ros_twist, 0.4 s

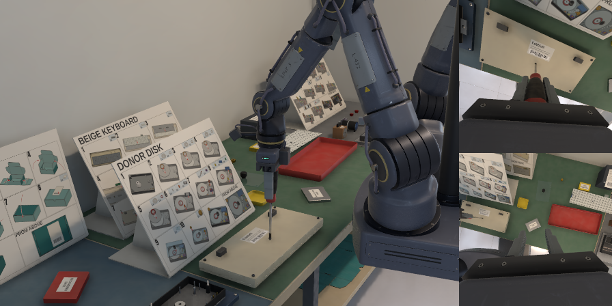R 327 -328 463, 39 5 -92, 15 -99 1, 38. L 378 79 167, 0 0 -100, 9 -100 0, 29. Base. Camera -45 1360 754, 36 -87 -34, -93 -37 -2

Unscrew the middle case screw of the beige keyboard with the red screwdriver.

right_twist: {linear: {x: 0.000, y: 0.000, z: 0.000}, angular: {x: 0.00, y: 0.00, z: 0.00}}
right_gripper: {position: 0.038}
left_twist: {linear: {x: 0.001, y: -0.004, z: 0.000}, angular: {x: 0.00, y: 0.00, z: 2.24}}
left_gripper: {position: 0.000}
cmd_vel: {linear: {x: 0.000, y: 0.000}, angular: {z: 0.000}}
